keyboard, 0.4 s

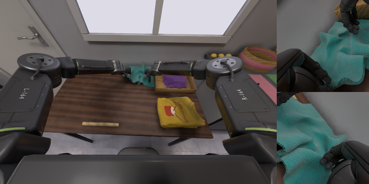R 74 534 520, 0 100 0, -31 0 95, 52, tips 13 7 105, 18 72 105, 3 72 106, -11 72 102, -23 74 92. L -77 510 515, 3 100 8, -40 8 -92, 2, tips 14 -31 104, 18 -45 106, 4 -47 105, -11 -40 103, -23 -41 92. Base. Head 0 54. Camera 1339, 0 81 59, 100 0 0

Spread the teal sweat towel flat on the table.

R> d1 f18 s1 L> x2
